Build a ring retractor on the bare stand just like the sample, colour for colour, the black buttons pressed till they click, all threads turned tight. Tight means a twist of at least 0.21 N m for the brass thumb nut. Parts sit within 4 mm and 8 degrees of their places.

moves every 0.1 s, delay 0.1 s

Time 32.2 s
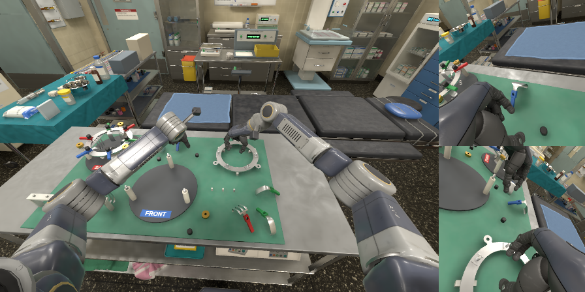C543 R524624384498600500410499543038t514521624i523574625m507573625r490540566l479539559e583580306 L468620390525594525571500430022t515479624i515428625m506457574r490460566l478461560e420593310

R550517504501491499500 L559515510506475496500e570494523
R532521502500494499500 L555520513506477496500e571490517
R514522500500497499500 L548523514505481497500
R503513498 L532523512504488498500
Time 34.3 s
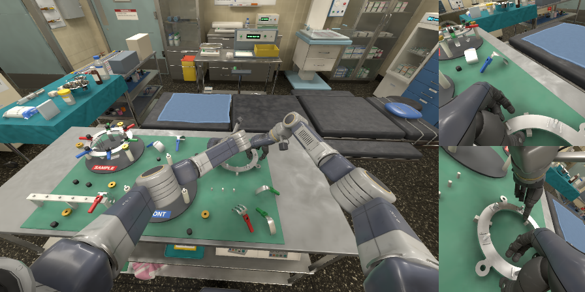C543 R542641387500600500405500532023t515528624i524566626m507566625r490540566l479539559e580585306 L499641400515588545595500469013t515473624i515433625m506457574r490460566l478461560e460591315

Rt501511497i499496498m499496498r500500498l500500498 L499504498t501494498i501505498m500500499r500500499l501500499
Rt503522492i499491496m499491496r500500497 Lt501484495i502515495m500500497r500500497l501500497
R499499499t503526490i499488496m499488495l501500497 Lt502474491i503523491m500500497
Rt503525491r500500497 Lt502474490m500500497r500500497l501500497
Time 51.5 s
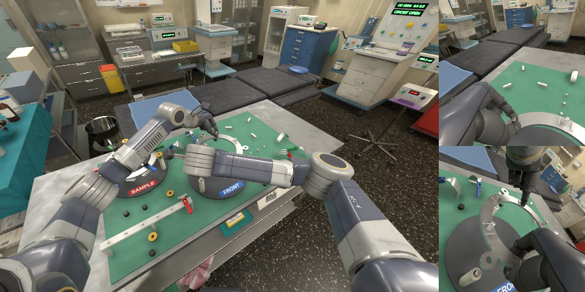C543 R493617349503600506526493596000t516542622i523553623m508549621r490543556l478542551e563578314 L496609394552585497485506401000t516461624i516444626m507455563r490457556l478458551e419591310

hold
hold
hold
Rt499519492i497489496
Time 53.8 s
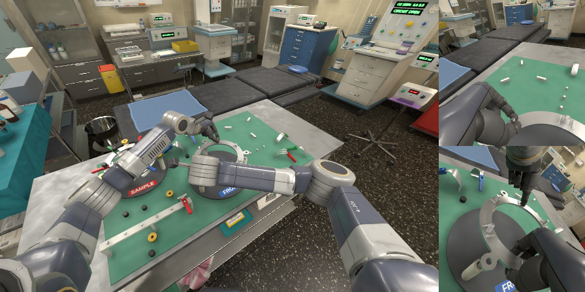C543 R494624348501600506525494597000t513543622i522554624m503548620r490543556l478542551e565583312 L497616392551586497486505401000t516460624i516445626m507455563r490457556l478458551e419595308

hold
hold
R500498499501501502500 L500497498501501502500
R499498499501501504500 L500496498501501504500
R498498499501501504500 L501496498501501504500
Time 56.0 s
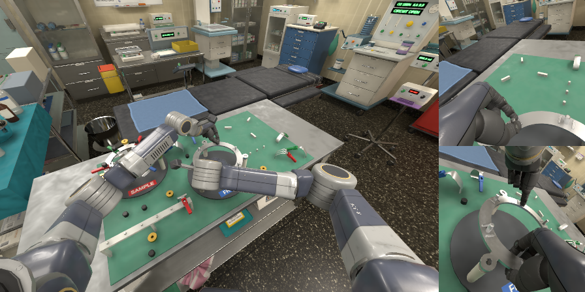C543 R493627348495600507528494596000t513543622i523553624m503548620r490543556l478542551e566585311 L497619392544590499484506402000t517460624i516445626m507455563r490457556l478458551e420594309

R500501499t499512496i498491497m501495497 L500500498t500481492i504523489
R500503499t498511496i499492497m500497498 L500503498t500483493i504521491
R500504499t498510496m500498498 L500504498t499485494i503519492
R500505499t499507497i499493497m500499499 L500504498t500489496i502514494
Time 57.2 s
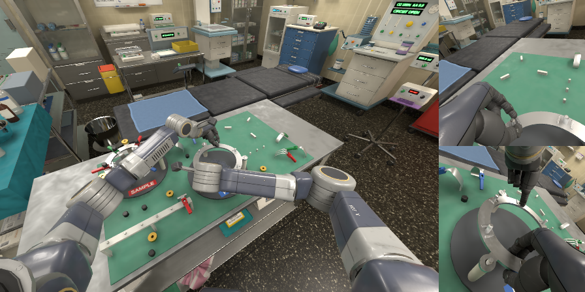C543 R493630348495600508528494596017t514530624i523565625m506560622r490541558l478540553e566586310 L497621393544590498484506402008t516469624i516436625m507456565r490458558l478460553e420595309

Rt501493501r500499507 Lm499499505r500501504l500501503
R500498499i501502500m500504501r500500506l500500503 Lt500502501m500500503r500500503l500500503
R500488499r500500505l500500502 Lm500500502r500500502l500500503
R502474500500499500500r499500504 Lm500500502r500501503l501500502
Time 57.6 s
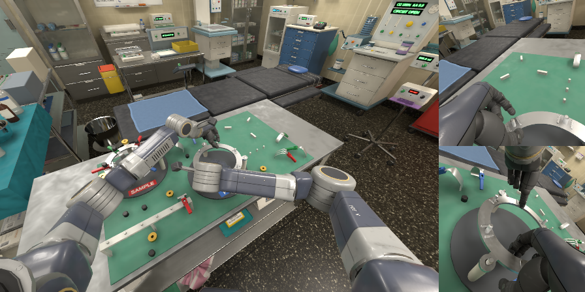C543 R493628348495600508528494596038t515520625i524573625m506573625r490540567l478540558e566586311 L497621393544590498484506402014t515474625i515432626m506456570r490459563l478460558e420595309

R508458502500496500500e509479505 Lm500500502r500500502
R518450507499493500500t500499500i500501500m500501500r500500499l500500501e520475503 Lm500500502r500500502l500500501
R534457514498487499500e539478495 Lm500500502
R548471520498481498500m500501500r500500498e554487484 Lm500500502
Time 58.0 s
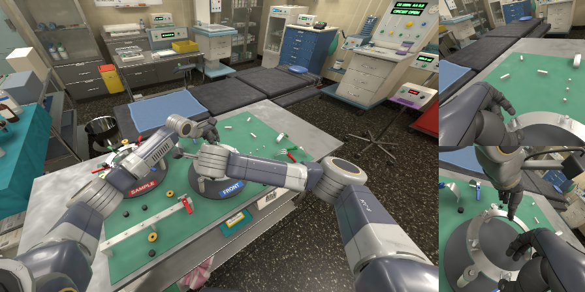C543 R499612351495600506520495598039t515520625i524573625m506574625r490540568l478539559e576577311 L497622393544590498484506402015t515474625i515432626m506457572r490460566l479461559e420596309

R557487524499478498500e559497473
R559501526499477498500r500500499e555505466
R559509526499477498500e545508465
R557513525499477498500e535510467
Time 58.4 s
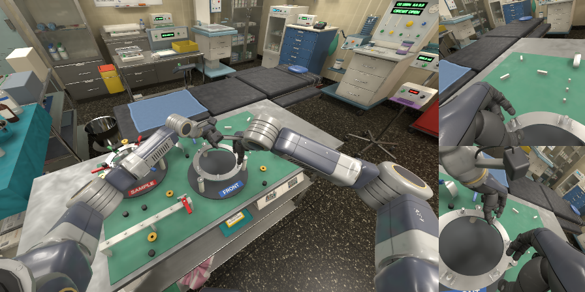C543 R523608361496600502487497599040t515519625i524574625m506574625r490540567l478539560e599577297 L497621393544590498484506402015t515474625i515432626m506457574r490460566l478461559e420595308

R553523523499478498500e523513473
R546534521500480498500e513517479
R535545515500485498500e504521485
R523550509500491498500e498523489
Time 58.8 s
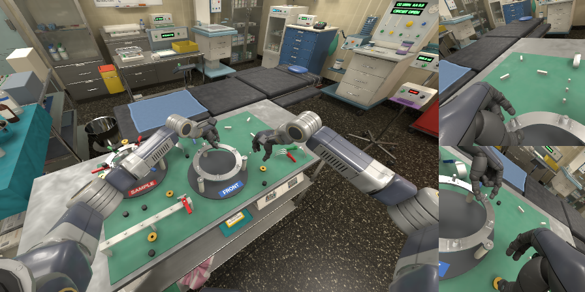C543 R545620371498600500458499591040t515519625i524574625m506574625r490540566l478539560e606584287 L497622393544590498484506402015t515474625i515432626m506457574r490460566l478461559e420595309

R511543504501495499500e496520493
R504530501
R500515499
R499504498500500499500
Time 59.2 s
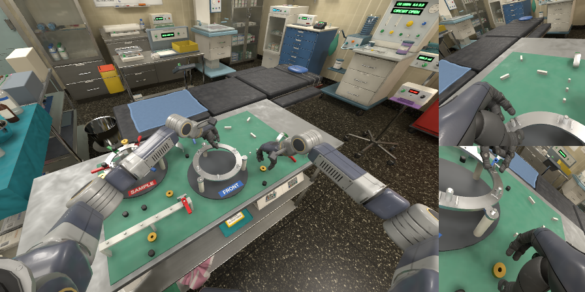C543 R550636373499600500452499588040t515519625i524574625m506574625r490540566l478539560e604591284 L497621392544590498484506402015t515474625i515432626m506457574r490460566l478461559e420595308

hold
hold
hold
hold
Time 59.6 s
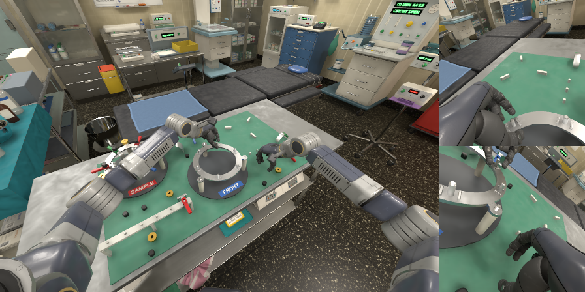C543 R549637373500600500452500588040t515519625i524574625m506574625r490540566l478539560e604591285 L497621393544590498484506402015t515474625i515432626m506457574r490460566l478461559e420595309

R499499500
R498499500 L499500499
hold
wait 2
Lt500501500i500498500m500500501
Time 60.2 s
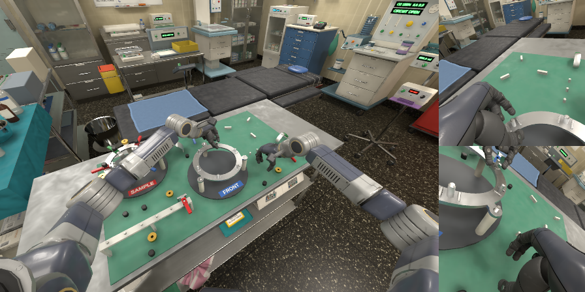C543 R549637373500600500452500588040t515519625i524574625m506574625r490540566l478539560e604590285 L497621393544590498484506402015t515474625i515432626m506457574r490460566l478461559e420595308

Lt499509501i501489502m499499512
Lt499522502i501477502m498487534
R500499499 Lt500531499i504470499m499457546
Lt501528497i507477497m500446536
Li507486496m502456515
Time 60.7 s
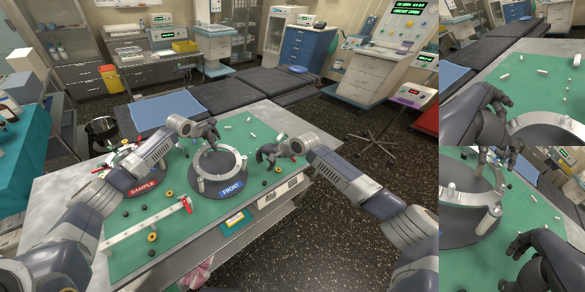C543 R549637373500600500452500588040t515519625i524574625m506574625r490540566l478539560e604590285 L497622393544590498484506402080t515505625i520400626m505419624r490460566l478461559e420595308

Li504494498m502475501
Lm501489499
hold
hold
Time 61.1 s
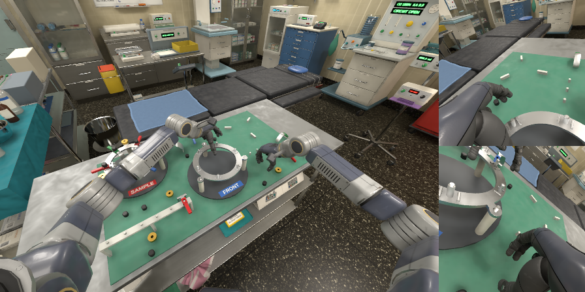C543 R549637374500600500452500588040t515519625i524574625m506574625r490540566l478539560e604590285 L497621393544590498484506402096t515512623i523394624m507394625r490460566l478461559e420595308

hold
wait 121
R506493498 L497488496t500489501i500511501m500507500e496492503
R515488497 L493477492500500501500t500484501i500516501m500512500
R528491495 L483473480500501505500t499485501i500514501m500512500
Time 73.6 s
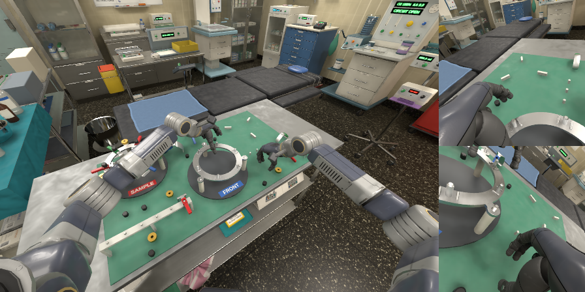C543 R554634373500600500452500588040t515519625i524574625m506574625r490540566l478539560e606589284 L494616390543590498483506402079t516499624i523408625m506403625r490460566l478461559e417593309

R537499494 L472475467500502508500t499487500i500513500m500512500
R532506495 L464484458501503511500t500486500i500512500m500512500
R520509497e504502492 L460493454501503512500t500487500i500511500m500512500e467499477
R509506498 L459499453500503512500t500496500i500505500m500512500e467499473
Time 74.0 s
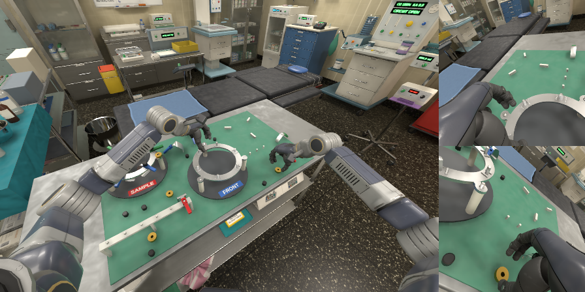C543 R565636372500600500452500588040t515519625i524574625m506574625r490540566l478539560e609591278 L480610375530595499480505402051t515485624i523421625m506416625r490460566l478461559e404592301

L458502454500503512500t500498500i500505500m500505500e470501471
L459505453500503512500t500498500m500505500e472503467
L460509453500503512500t500497500m500503500e474505463
L462518456500503512500t500497500i500502500m500503500r500500499e479510458
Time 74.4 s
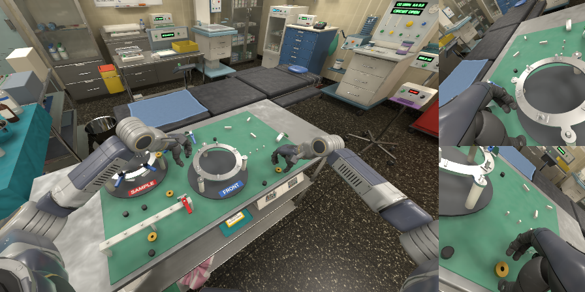C543 R566637371500600500452500588040t515519625i524574625m506574625r490540566l478539560e609591278 L462612356513599499475503403042t515482625i523426625m506424625r490460566l478461559e392594286

L466530462500503511500t500499500i501500500e485516454
L475542472500502508500e493521455
L484547481500501505500i500499500e501522460
L493540490r500500501e504518473
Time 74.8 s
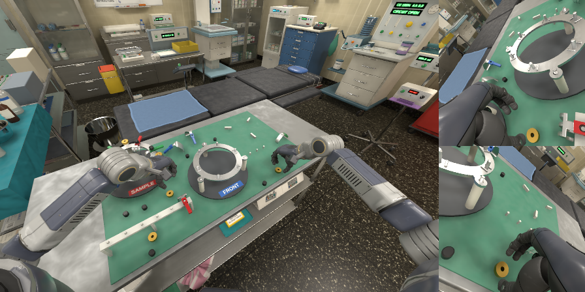C543 R566637372500600500452500588040t515519625i524574625m506574625r490540566l478539560e610591278 L450629343501600500472500404040t515481625i524426625m506426625r490460566l478461559e388603267

L498528496
L500515498
L500504499
hold
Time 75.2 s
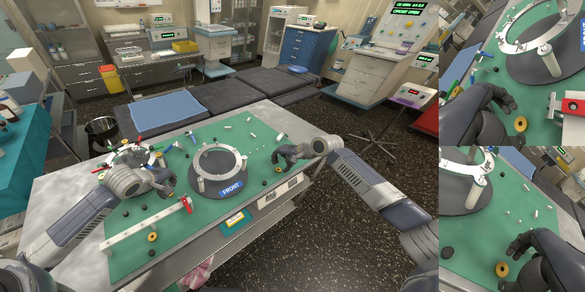C543 R566637372500600500452500588040t515519625i524574625m506574625r490540566l478539560e609591278 L450637342500600500472500404040t515481625i524426625m506426625r490460566l478461559e390606262

hold
L499505499
L499511499t500495500i500504500m500505500
L499513499t500488500i500512500m500512500
L500512500t500496499i500502499m500502499r500500499
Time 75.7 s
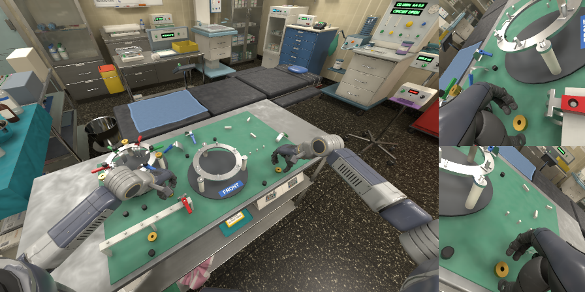C543 R566637372500600500452500588040t515519625i524574625m506574625r490540566l478539560e609591278 L450640342500600500472500404035t515478625i524428625m506429626r490460566l478461559e390607261

Lt500498500i500502500m500502500
L500502499t500500499i500501500m500501500
Lt500494499i500505500m500505499l501500499
Lt500498500i500503500m500503500l501500500
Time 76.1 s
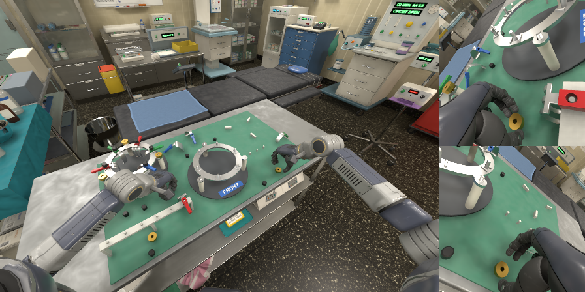C543 R566637372500600500452500588040t515519625i524574625m506574625r490540566l478539560e609591278 L449642343500600500472500404025t515473624i524433625m506434625r490460566l478461559e391608260

L500499499t500502501m500501500
Lt500497499i499502499m500502499
Lt501490497i499505498m500504498r500500497l500500498
L500498499t501487496i499506498m500506498
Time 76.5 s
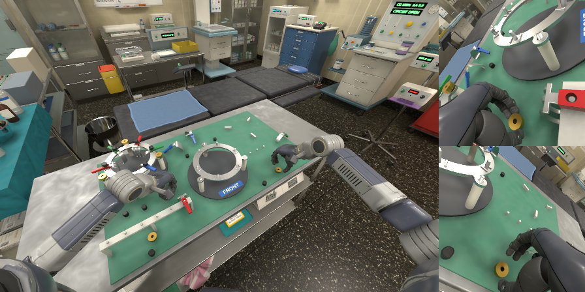C543 R566637372500600500452500588040t515519625i524574625m506574625r490540566l478539560e609591278 L449642343500600500472500404022t515472624i523435625m506436625r490460565l479461559e391608260

L500488500t501489497r500500497l500500497
L502475502i499507498r500500497
L506463509500496500500l501499498e497485531
L512456519500491500500t501489497m499506498r499500497l501499498e501480549
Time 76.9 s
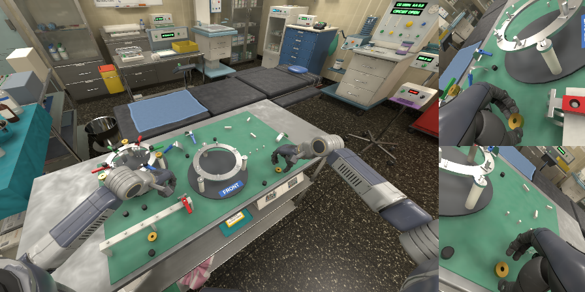C543 R566637372500600500452500588040t515519625i524574625m506574625r490540566l478539560e609591278 L450635344500600500473500404020t515471623i523435625m507437625r491460561l479460556e390604267

L520459532500486500500l500499498e512478564
L527466541500482500500r500499497l500500498e524477569
L531474547501479500500e534476567
L532481549501478500500m500505498r500499498l500499498e542477561
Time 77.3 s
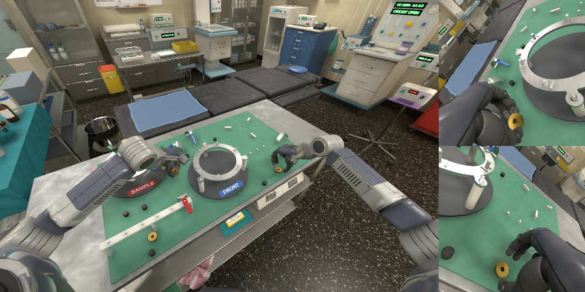C543 R566637372500600500452500588040t515519625i524574625m506574625r490540566l478539560e609591278 L459619359500600499496499400020t515471623i523435625m506437625r490459558l479460553e399595295

L533485550501478500500e548476554
L532487550501478501500e553474547
L531489549501479501500t500489497r500499499l500499499e557474539
L529491546501480500500e557476530
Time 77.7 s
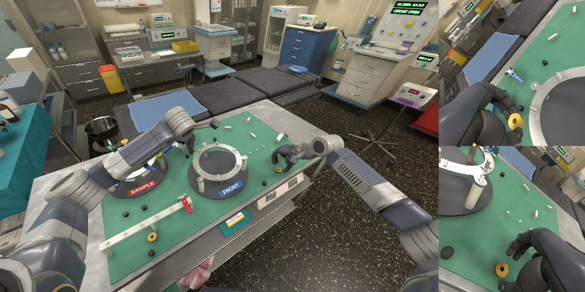C543 R566637371500600500452500588040t515519625i524574625m506574625r490540566l478539560e609591277 L474613381500600499529499404020t515471623i523435625m506437625r490459557l478458552e422583315

L521497534501485500500e546482519
L513502522501490500500e532489510
L505502511501495500500
hold
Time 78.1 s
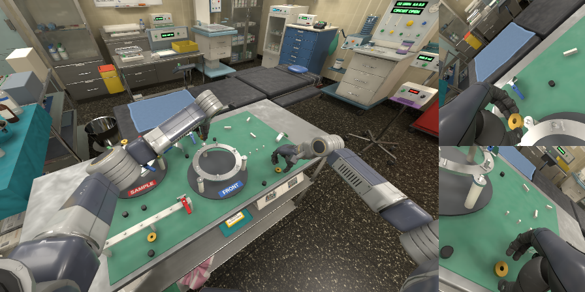C543 R566637371500600500452500588040t515519625i524574625m506574625r490540566l478539560e609591277 L482612394500600499548499412019t515471623i523435625m506437625r490458556l478458551e436577321

hold
L498500498501500500500
hold
L499500499
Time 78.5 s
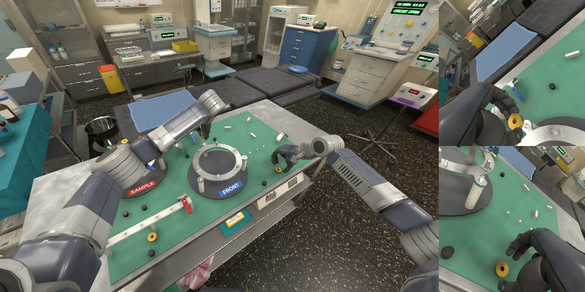C543 R566637371500600500452500588040t515519625i524574625m506574625r490540566l478539560e609591277 L482612395500600500548500412019t515471623i523435625m506437625r490458556l478458551e436578321

L499501499
L498507499500500501500
L497512499500500502500
L498514499
